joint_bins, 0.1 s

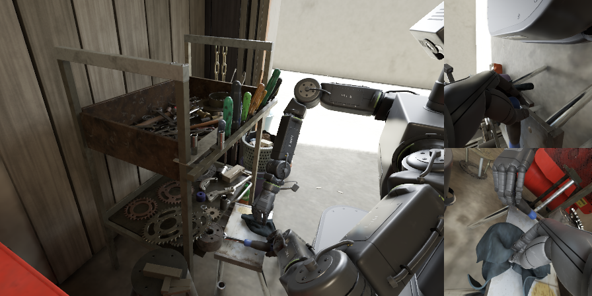R joints 96 4 -147 97 -48 -6 145, 405 49 253, -1 2 -100, 13 99 2, 0, tips 13 34 105, 18 44 106, 5 42 105, -11 38 102, -24 40 92. L joints 70 66 -124 126 14 -15 -15, 342 164 256, 57 -6 -82, 27 96 12, 8, tips 13 -28 105, 17 -47 105, 3 -49 106, -10 -53 103, -24 -53 92. Torso joints 205. Camera 256 725 921, 39 -79 -48, -89 -46 4

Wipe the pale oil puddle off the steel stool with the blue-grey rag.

128 128 128 128 128 128 128 0 128 128 128 128 128 128 128 128 128 128 128 128 128 128 128 128 128 128 128 128 128 128 19 128 128 128 128 128 128 128 128 128 128 128 128 128 128 128 128
